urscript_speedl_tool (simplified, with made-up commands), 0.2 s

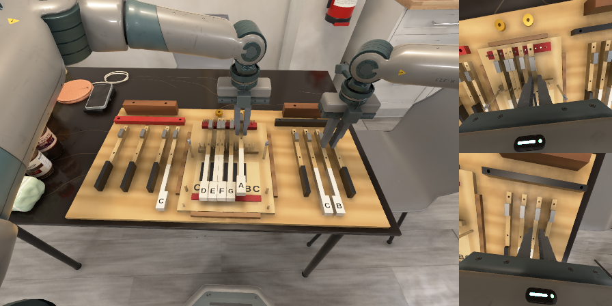R 298 500 438, 0 100 0, 100 0 -3, 16. L 35 474 467, 0 100 0, 100 0 -3, 11. Base. Head 2 51. Camera 564, 0 78 62, 100 0 0

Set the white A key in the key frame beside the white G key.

right: speedl(in_tool([0.000, -0.002, 0.001, 0.00, 0.00, 0.00]), a=5)
right: rq_move(222)
left: speedl(in_tool([0.000, -0.004, 0.001, 0.00, 0.00, 0.00]), a=5)
left: rq_move(254)
set_base([0.000, 0.000, 0.00])
set_head([0.00, 0.00])
